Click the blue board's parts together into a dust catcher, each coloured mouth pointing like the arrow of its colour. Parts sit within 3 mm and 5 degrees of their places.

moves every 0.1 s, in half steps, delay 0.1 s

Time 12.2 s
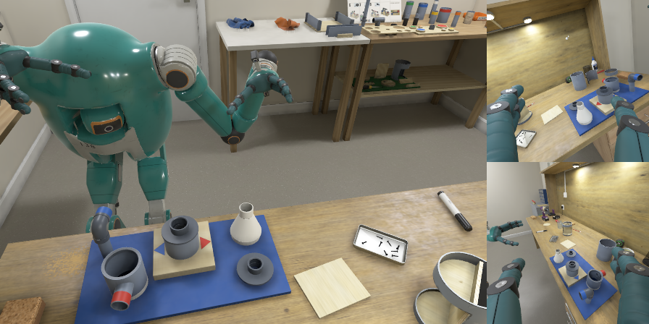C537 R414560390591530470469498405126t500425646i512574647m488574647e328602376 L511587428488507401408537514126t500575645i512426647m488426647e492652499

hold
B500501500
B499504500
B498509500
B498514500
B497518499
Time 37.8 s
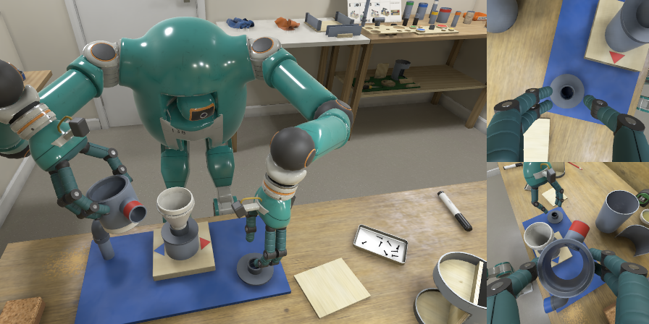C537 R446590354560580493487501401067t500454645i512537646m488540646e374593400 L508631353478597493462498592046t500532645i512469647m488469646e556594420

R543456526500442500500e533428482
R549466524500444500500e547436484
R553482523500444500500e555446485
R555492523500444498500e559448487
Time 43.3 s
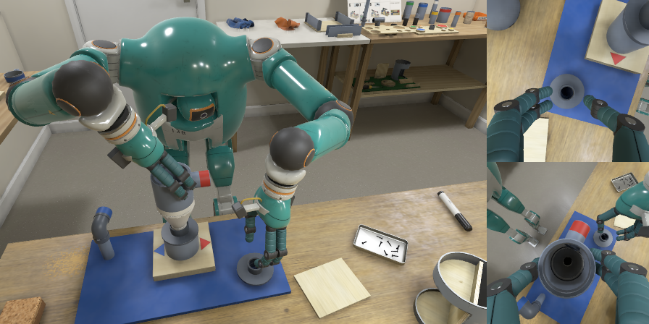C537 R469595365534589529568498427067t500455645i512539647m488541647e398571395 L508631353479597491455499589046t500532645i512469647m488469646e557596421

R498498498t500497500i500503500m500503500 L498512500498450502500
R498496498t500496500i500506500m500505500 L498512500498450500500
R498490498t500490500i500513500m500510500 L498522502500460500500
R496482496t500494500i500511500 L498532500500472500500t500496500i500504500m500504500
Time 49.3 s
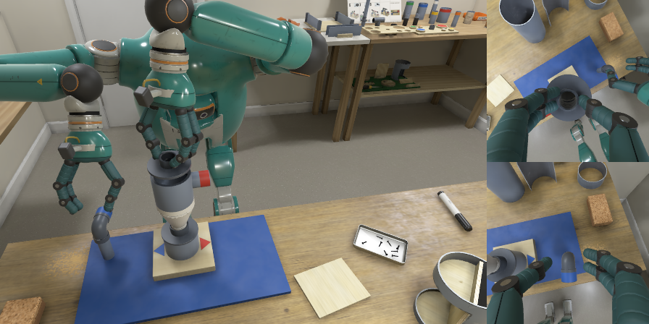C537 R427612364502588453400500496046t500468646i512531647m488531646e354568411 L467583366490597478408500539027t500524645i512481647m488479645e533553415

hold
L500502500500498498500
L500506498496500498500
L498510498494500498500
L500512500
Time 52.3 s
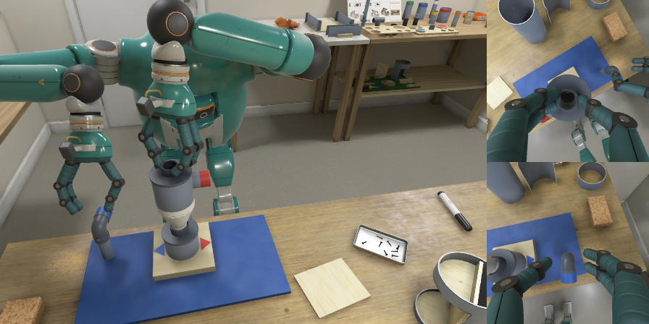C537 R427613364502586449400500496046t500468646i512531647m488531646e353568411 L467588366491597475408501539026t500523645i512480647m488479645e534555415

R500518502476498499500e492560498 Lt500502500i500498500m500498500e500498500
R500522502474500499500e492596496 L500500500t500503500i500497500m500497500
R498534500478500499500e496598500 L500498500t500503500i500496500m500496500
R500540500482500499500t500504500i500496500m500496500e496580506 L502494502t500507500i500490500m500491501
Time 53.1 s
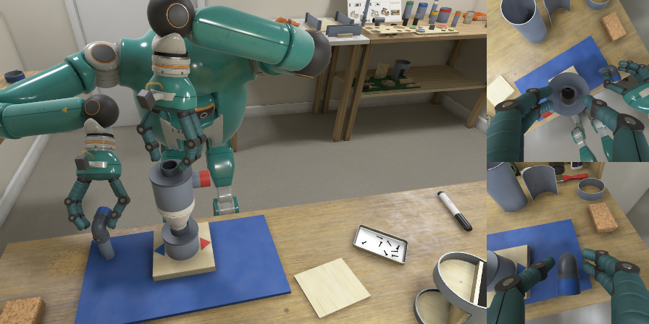C537 R427625364503573432400501496037t500473645i512527646m488527646e351593412 L468582368491596475408502539045t500531645i512469647m488470646e535552416

Rt500502501 L507454554478488507500t500501501
Rt500504500i500496500m500496500 L510462580467482512500
Rt500504500i500495500m500496500 L511464598459480514500
Rt500504500m500496500 L509466604457478514500
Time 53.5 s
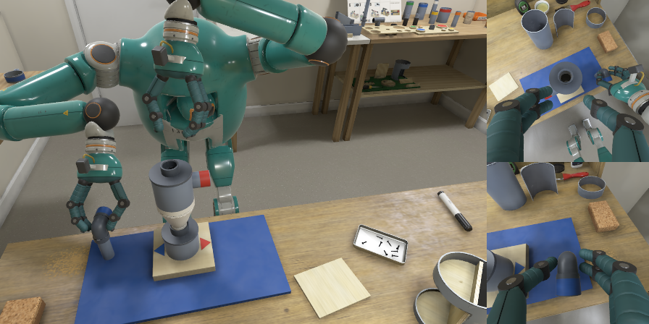C537 R427626364503573432400501496029t500477645i512523646m488524646e351593412 L470573383488587452404502527046t500532646i512469647m488470646e546547422

Rt500504500i500496500m500496500 L506474594459478512500
Rt500504500i500496500m500496500 L504480576462482508500
Rt500499500i500496500m500501500 L503486554474488505500e499460522
Ri500495500 L502492534486492503500e499458524
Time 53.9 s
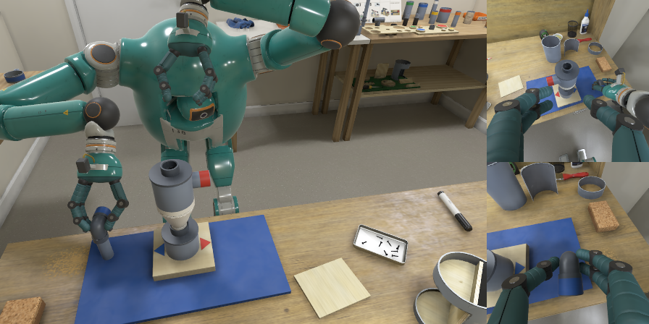C537 R427625364503573432400501496024t500479645i512520647m488521646e351593412 L471568399491570429401501514046t500532646i512469647m488470646e549539427

Rt500504499i500498499m500498499 L501496516e501474516
Rt500509498i500497499m500494499
Rt500508498i500498499m500495499
Rt500505499m500497500
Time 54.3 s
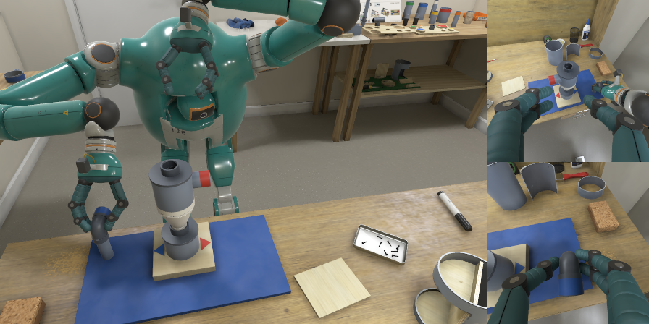C537 R427625364503573432400501496022t500481645i512519647m488521646e351593412 L472567401492568427401501512046t500532646i512469647m488470646e550536429

Rt500506498i500496498m500496499
Rt500507498i500495499m500495499
Ri500495498
Ri500494498m500494498
R500498500t500508497m500493498
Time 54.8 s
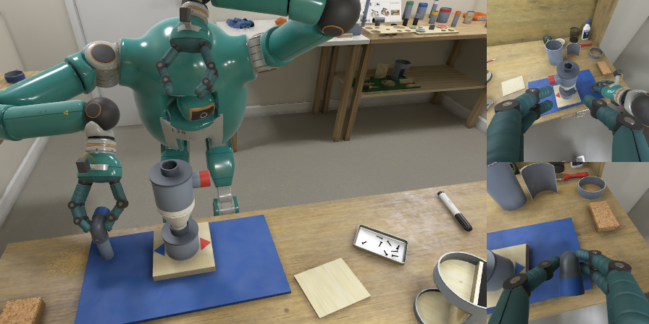C537 R427625364503573432400501496021t500481645i512519646m488521646e351593412 L472567401492568428401501512046t500532646i512469647m488470646e549536429

R500490500
R500478500
R500460500i500494498
R500444500500496500500
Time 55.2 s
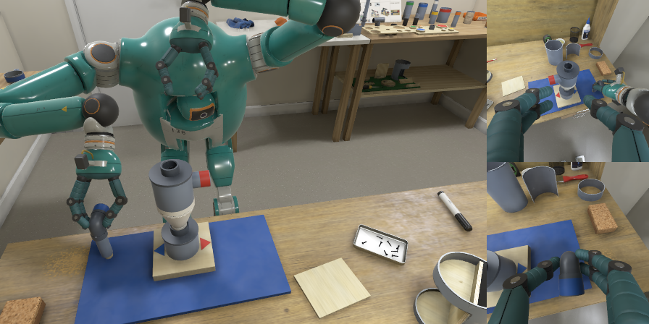C537 R427621364503573432400501496021t500481645i512519646m488520646e352591412 L471567401492568428401501512046t500532646i512469647m488470646e549536429

R502430498500480500500m500493498
R506420498500462500500t500509497i500493498
R510412500500450500500m500492498
R516408499500444500500t500510497i500492498m500491498e471450527
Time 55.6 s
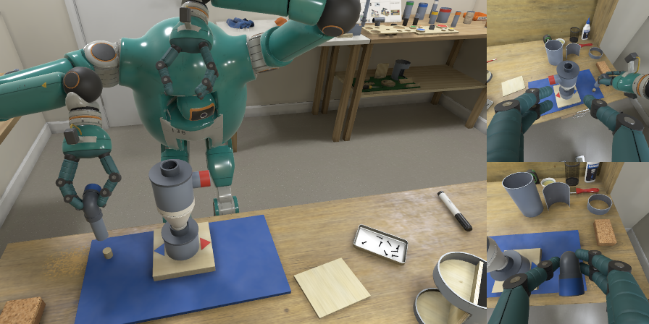C537 R429604364519573435404500472021t500481645i512519646m488520646e347582416 L471567401492568427401501512046t500532646i512469647m488470646e549536429

R524402497500442500500e485452517
R530400497500442500500
R538402498500442500500t500510496
R546404498500442500500
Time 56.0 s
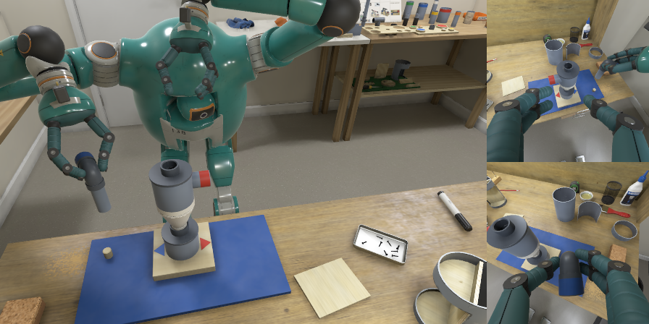C537 R436582364545573449425500434021t500481645i512519646m488520647e347574416 L471567401492568428401501512046t500532646i512469647m488470646e549536429

R554410497500442500500
R558418497500442500500
R560428499500444500500
R562440499500444500500
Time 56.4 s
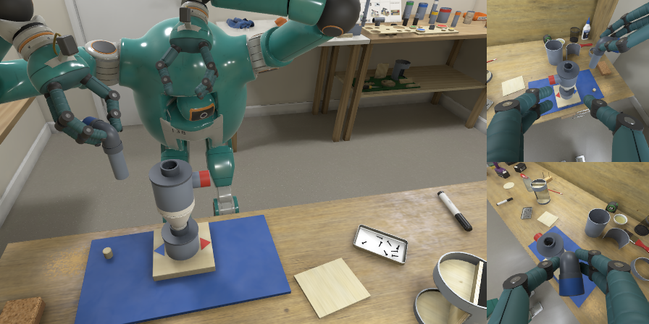C537 R448564364562574473459500409021t500481645i512519646m488520647e361570406 L471567401492568428401501512046t500532646i512469647m488470646e549536429

R564452499500442500500
R560464497498444500500
R554476497498446500500
R546490498498452500500
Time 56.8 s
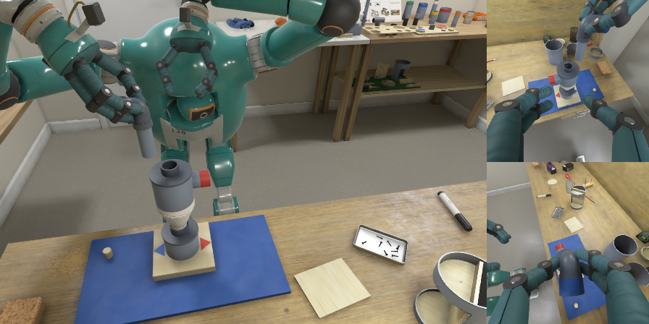C537 R461555364567574501501500400021t500481645i512519646m488520647e381565398 L471567401492568428401501512046t500532646i512469647m488470646e549536429

R532510498500466500500
R520526499500480498500
R508528500498490498500
R502522500
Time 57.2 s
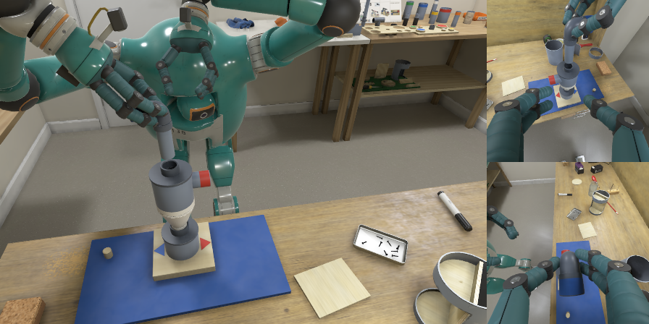C537 R467559365567573513520499402021t500481645i512519646m488520647e388566397 L471567401492568428401501512046t500532646i512469647m488470646e549536429

hold
hold
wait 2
R498502500
R498504502500504502500
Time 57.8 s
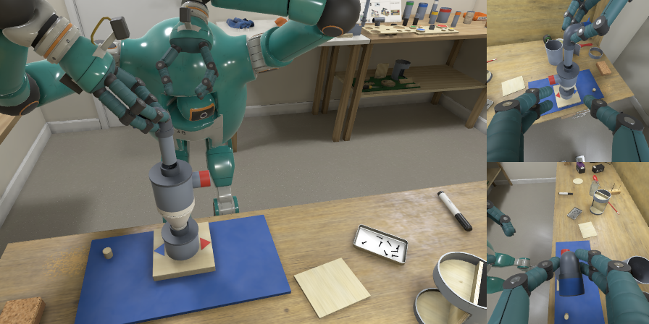C537 R466561365567574512520499402021t500481645i512519647m488520647e387567396 L471567401492568428401501512046t500532646i512469647m488470646e549536429

R500508504498506502500
R500510504496506502500
R500512502
R500512502
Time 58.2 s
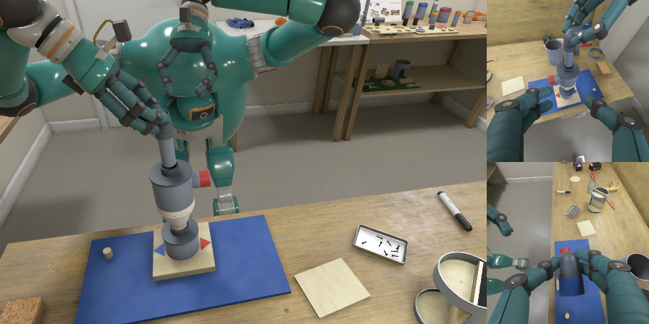C537 R466562365566575509516497401021t500481645i512519646m488520647e385569397 L471567401492568428401501512046t500532646i512469647m488470646e549536429

R500512500
R498510500
hold
hold
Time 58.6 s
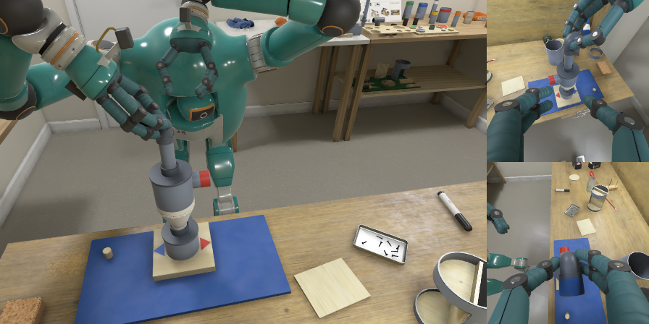C537 R466565365566575509516497401021t500481645i512519646m488520647e384570397 L471567401492568428401501512046t500532646i512469647m488470646e549536429

hold
R500502500t500518493i500486495m500484494
R500508500t500527487i500479491m500477490
R500512500t500527486i500479491
R500512500t500528486i500478491m500476490
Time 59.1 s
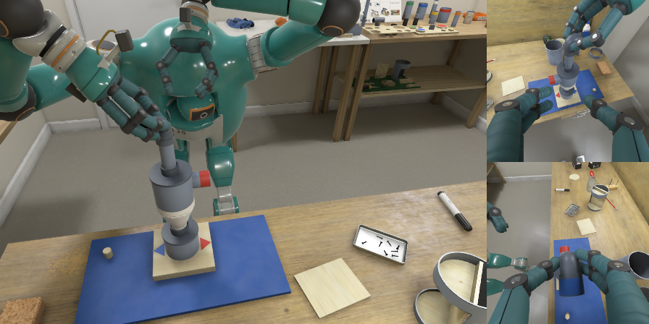C537 R466566365566575509516498401019t500482645i512518646m488519646e383571397 L471567401492568428401501512046t500532646i512469647m488470646e549536429

R500510500t500527486
R500510500
R500512500
R500512500
